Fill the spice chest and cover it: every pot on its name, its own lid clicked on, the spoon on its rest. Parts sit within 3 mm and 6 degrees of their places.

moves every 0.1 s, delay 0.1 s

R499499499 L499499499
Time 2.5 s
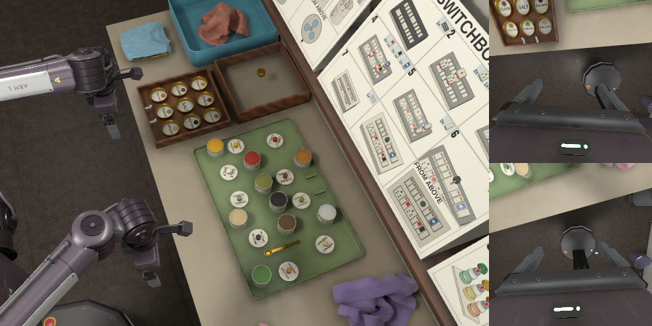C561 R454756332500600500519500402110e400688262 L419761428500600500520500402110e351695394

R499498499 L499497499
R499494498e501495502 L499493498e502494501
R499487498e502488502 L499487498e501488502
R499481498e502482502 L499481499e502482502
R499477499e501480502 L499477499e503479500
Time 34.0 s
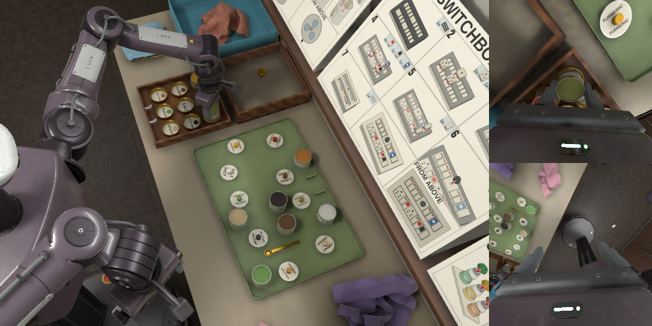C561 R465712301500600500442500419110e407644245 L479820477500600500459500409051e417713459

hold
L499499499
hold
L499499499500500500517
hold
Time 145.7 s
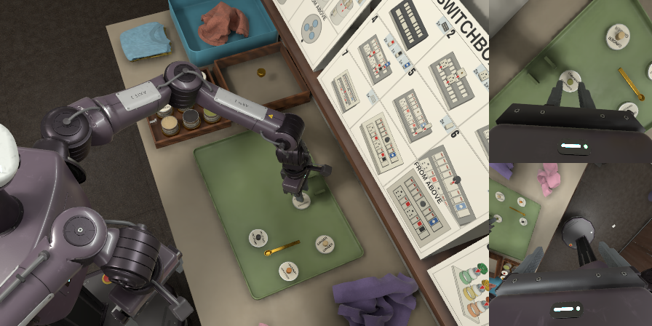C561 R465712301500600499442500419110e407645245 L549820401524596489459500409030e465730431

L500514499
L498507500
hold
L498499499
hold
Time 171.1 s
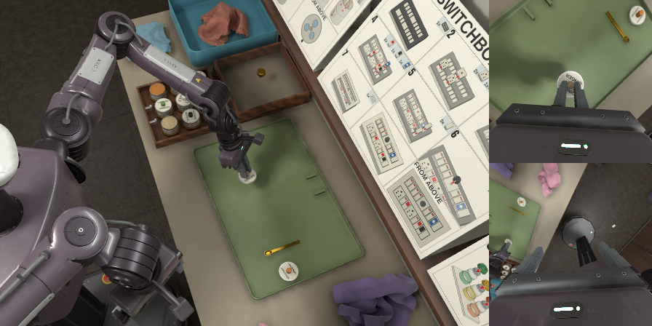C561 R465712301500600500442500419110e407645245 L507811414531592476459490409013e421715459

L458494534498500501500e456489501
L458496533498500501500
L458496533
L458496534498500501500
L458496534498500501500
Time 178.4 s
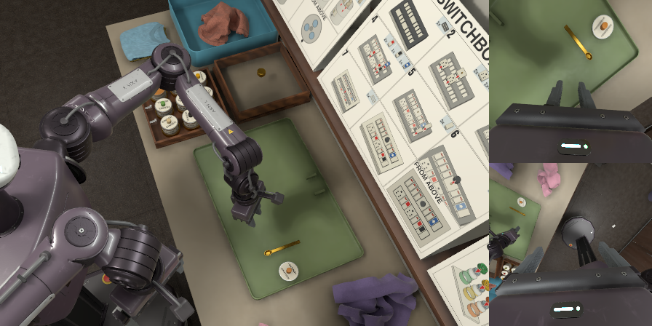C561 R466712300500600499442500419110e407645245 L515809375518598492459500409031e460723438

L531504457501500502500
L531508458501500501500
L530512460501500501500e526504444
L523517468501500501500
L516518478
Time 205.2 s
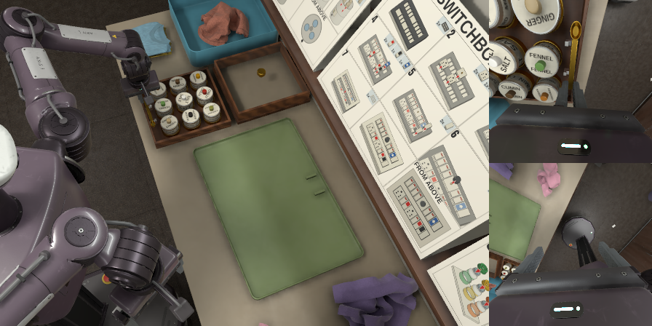C561 R465712300500600500442500419110e407645245 L423818486494598517407500464009e373705450

L500510500
L499508500
L499505499
hold
L499500499500500500500
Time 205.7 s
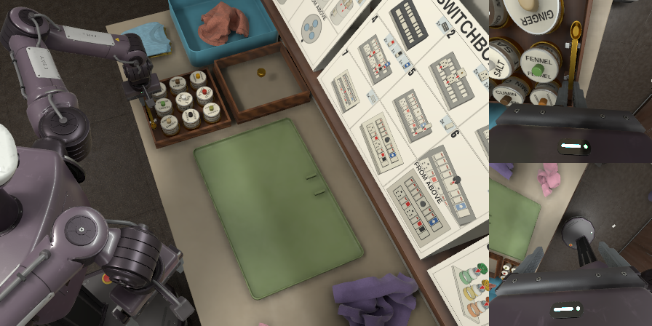C561 R465712301500600500442500419110e407645245 L423823487494598516407500464009e375707451

hold
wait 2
L499499499500500500511
hold
L499499500501500500500
hold
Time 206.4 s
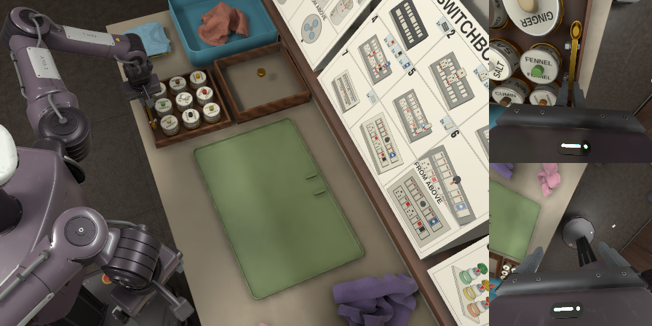C561 R465712301500600500442500419110e407645245 L423823486494599515407500464009e375707451

hold
hold
L499498499
L499492499
L499484499499500500500
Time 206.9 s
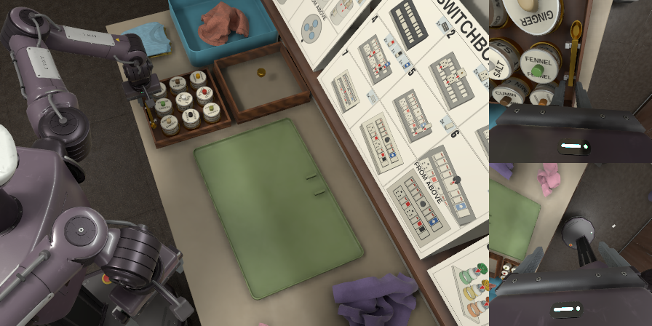C561 R465712301500600500442500419110e407645245 L423823487494598516407500464020e375707451

L499475497494500498500
L499471496489500496500e488496493
L499481497491500497500e493498496
L500493499
hold
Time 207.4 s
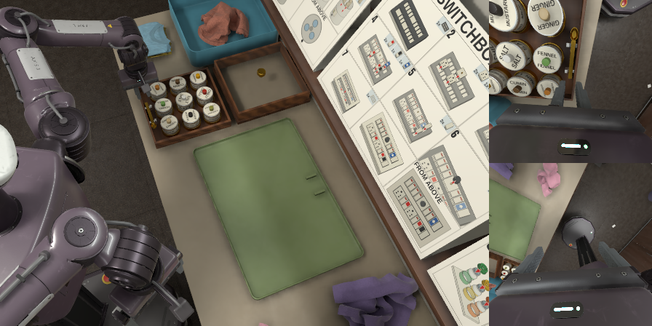C561 R465712300500600500442500419110e407645245 L423812485498600505407500464020e371704448

hold
hold
hold
L498499498
hold
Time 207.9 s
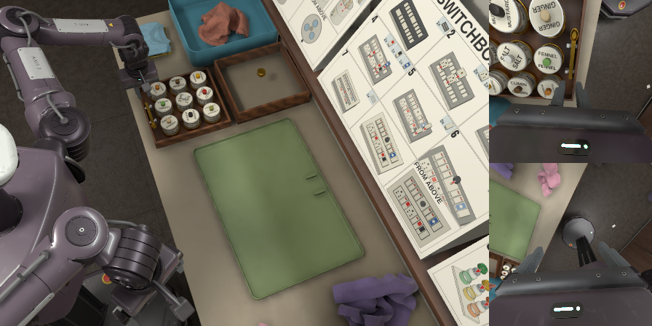C561 R465712301500600500442500419110e407645245 L424812486498600505406499465020e371704449

L499500499
hold
hold
hold
L512493502499495499530
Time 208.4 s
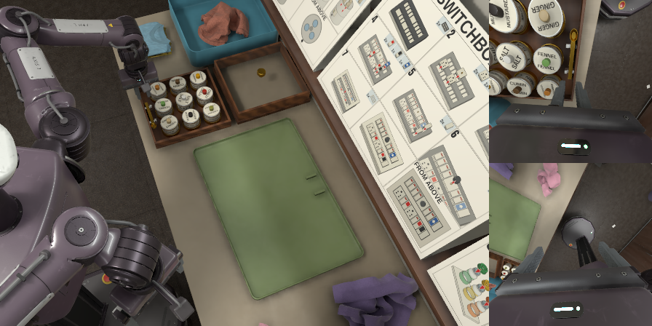C561 R465712301500600500442500419110e407645245 L424812485498600505407499465020e371704449

L527487506498489498500
L540488510496481498500
L548490513494475497500e535515517
L553491514494472496500
L553492514495471495500e540508513
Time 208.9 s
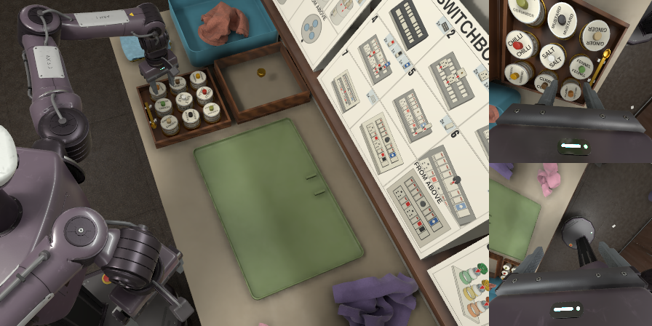C561 R466712301500600500442500419110e407645246 L443807491502600497423500437050e382708454

L552493513496472494500e538505510
L551494513497472494500
L551494513497471493500
L552495514498471493500
L552497514499472493500
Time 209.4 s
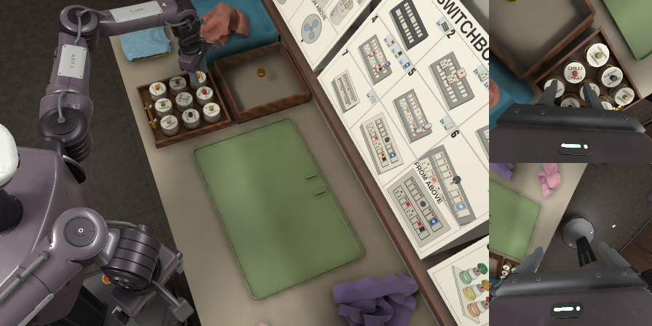C561 R465712300500600500442500419110e407645245 L470804498514599494462500407050e403712459

L552497514499472492500
L552497514500472492500
L552498514501472493500
L552500513502471493500
L550502513503472493500
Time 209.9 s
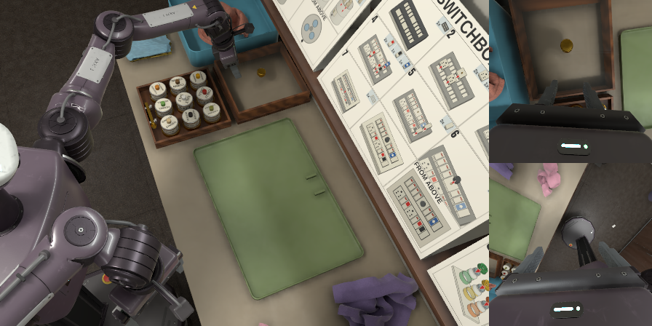C561 R465712301500600500442500419110e407645245 L502803507529595506521499402050e423715458

L542505512503479494500
L532507508503487496500
L517504504502493498500e526505488
hold
hold
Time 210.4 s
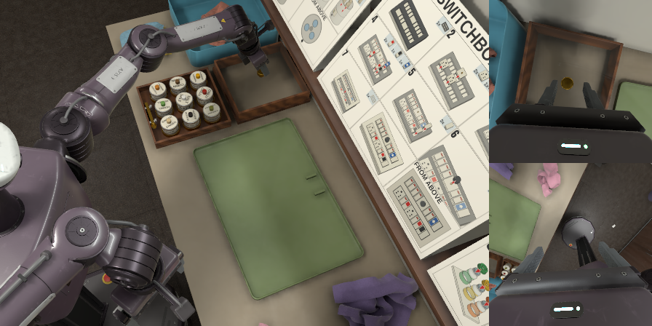C561 R466712301500600499442500419110e407645245 L521806512533593518548500412050e443720451

hold
hold
hold
L500499498
hold
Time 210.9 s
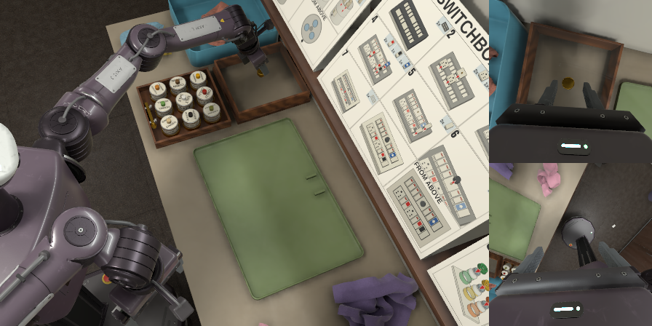C561 R465712301500600500442500419110e407645245 L520806512533593518548500412050e442719451

hold
hold
L497511501
L498523502
L499523501
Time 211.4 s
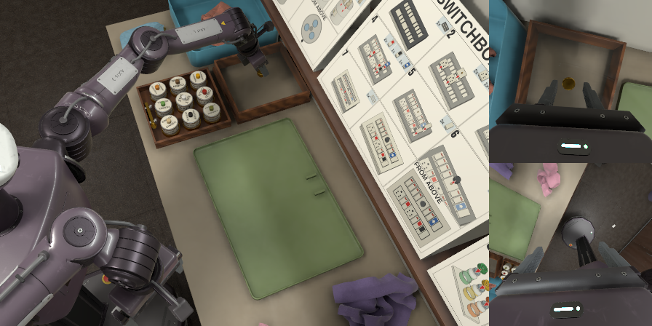C561 R465712300500600500442500419110e407645245 L520810513533593518548500412050e444720451

L499515500
L498506499
L497500498
hold
hold
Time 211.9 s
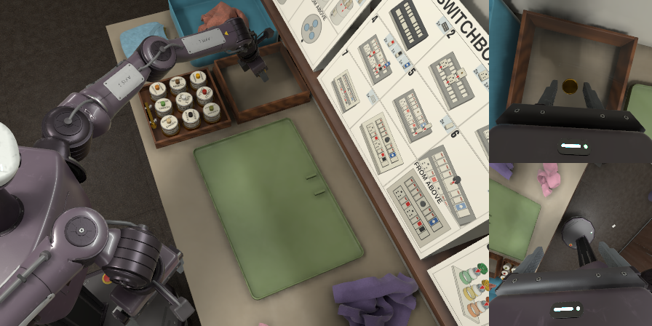C561 R465712301500600500442500419110e407645245 L520816513533593518548500412050e447725448

hold
hold
L499499498500500500460
L498498498500500500460
L498498498500500500460
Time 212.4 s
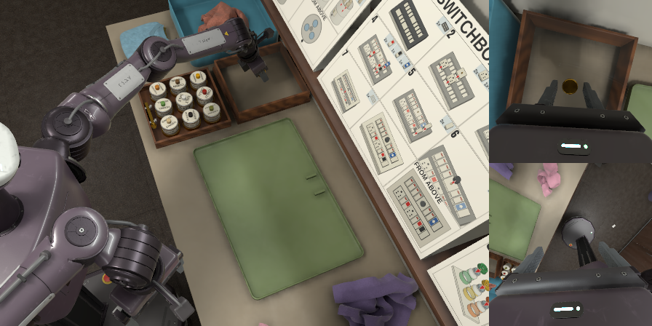C561 R466712301500600500442500419110e407645245 L520816513533593518548500412050e447725448

hold
hold
L498498499500500500464
L498499498
hold
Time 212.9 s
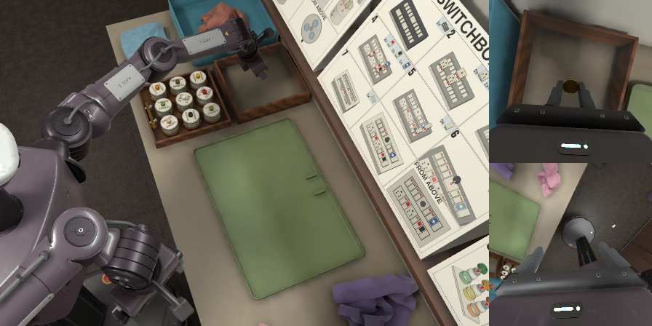C561 R465712301500600500442500419110e407645245 L520816513533593518548500412029e448726448

L497490498
L496476498
L490461496
L479452490
L466456485
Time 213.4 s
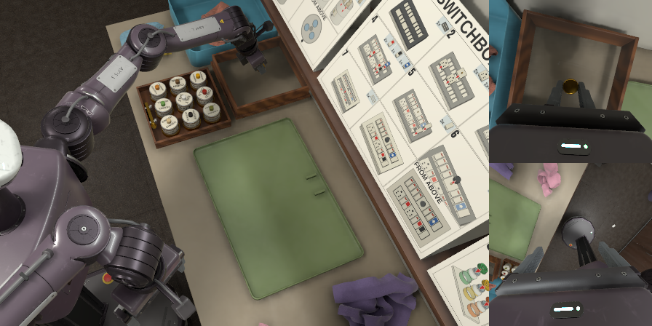C561 R466712301500600499442499419110e407645245 L518806512532593518548501412029e441720452

L455469481
L450483479
L449491478e442499503
L449495478e444503497
L448497478
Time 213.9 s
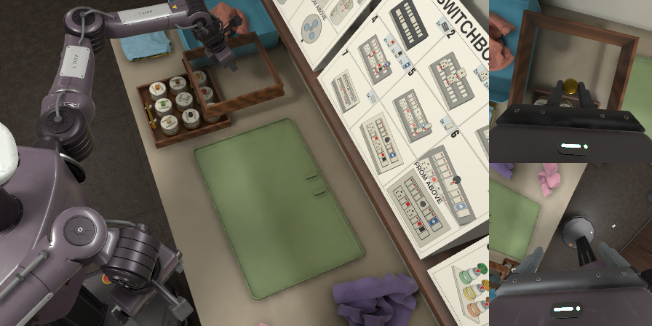C561 R465712301500600500442500419110e407645245 L495794503533593518548501412029e407714459

L448498478500501499500
L447500478
L448503478
L449507479e456501478
L457514482e466503480
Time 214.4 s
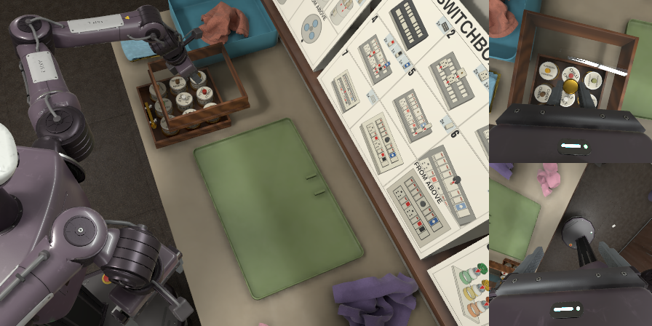C561 R465712301500600500442500419110e407645245 L467795492533592518547500412029e377714452

Re503500502 L472521488e481504488
L485519493
L494508497
hold
L498497499500500500500
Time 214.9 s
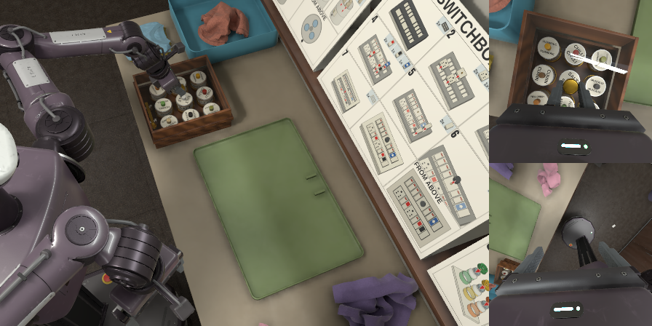C561 R466712301500600499442500419110e408645245 L454805487533593518547500412029e366715446

hold
L498499498
L498504499
L499507499
L499507499
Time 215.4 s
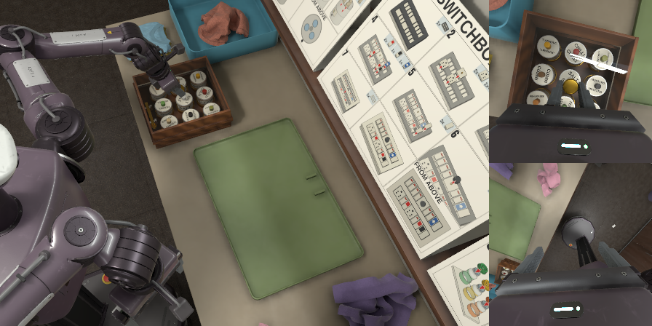C561 R465712301500600500442500419110e408645245 L454806486533593518547500412029e366715446

L499504499
L498504498500500500500
hold
hold
L499498499
hold
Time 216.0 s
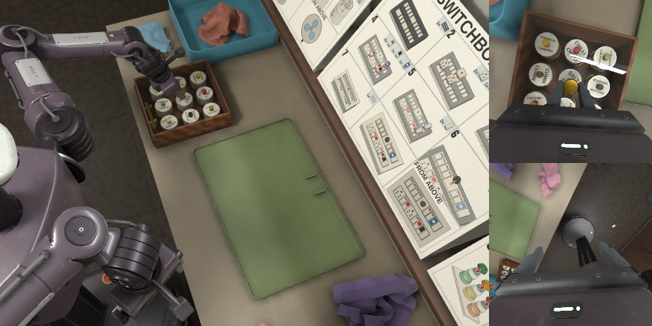C561 R465712301500600500442500419110e408645245 L454809486533593518547500412029e367716447

hold
L499500499500500500531
hold
hold
hold
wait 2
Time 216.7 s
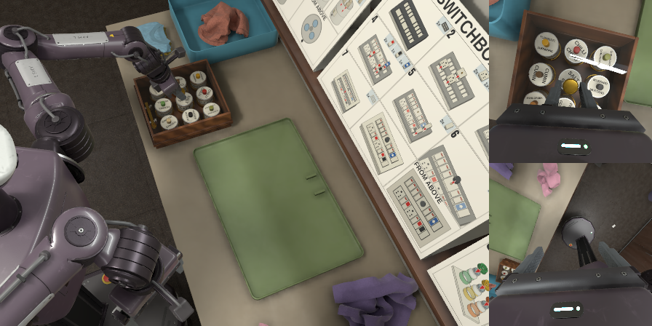C561 R465712301500600500442500419110e408645245 L454810486533593518547500412042e367716447

hold
hold
L499491499
L499477499
L497465496
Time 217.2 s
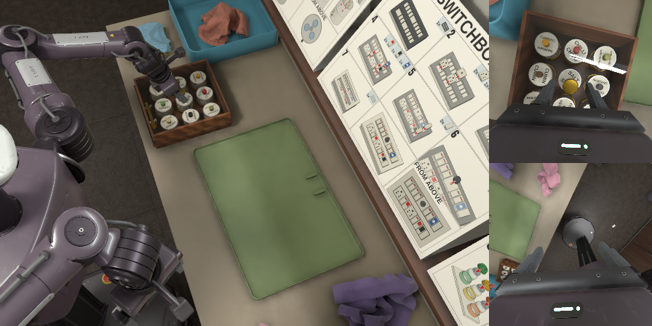C561 R465712301500600500442500419110e408645245 L454808486533593518547500412060e367716447

L495458491e489493493
L493458486
L493465483
L493477485
L497490493
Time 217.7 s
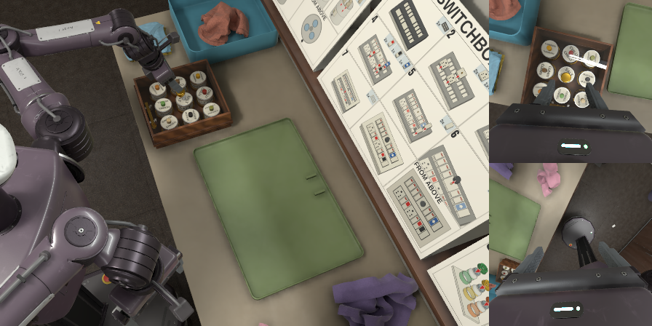C561 R465712300500600500442500419110e408644245 L452788481533593518547500412060e361711442

L499498499
L500499500500500500500
L499499499
hold
hold
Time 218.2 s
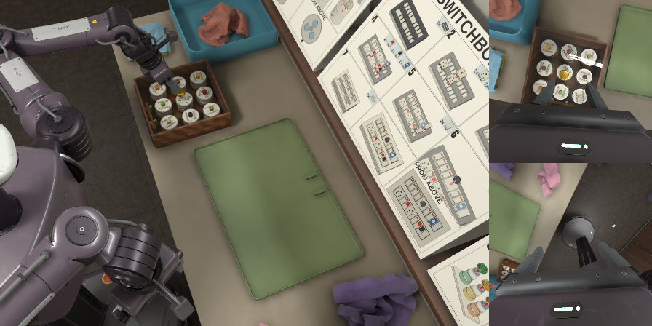C561 R466712301500600499442500419110e408644245 L451786480533593518547500412060e360710441

hold
hold
hold
hold
hold
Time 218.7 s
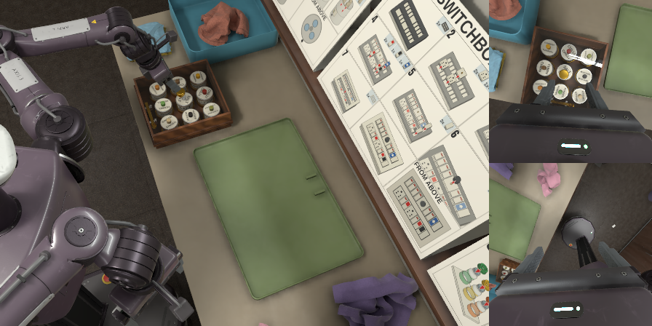C561 R465712301500600500442500419110e408644245 L451786479533593518547500412060e360710441

hold
hold
hold
hold
hold
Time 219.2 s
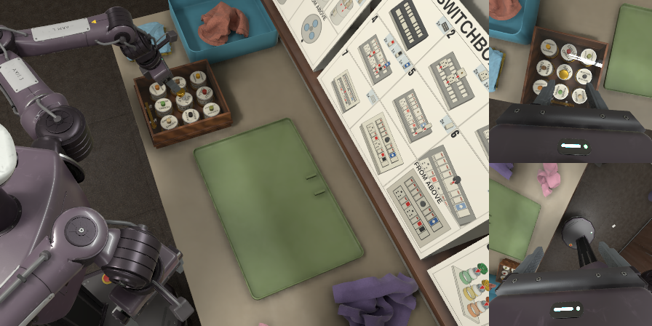C561 R465712301500600500442500419110e408644245 L451786479533593518547500412060e360710441

done
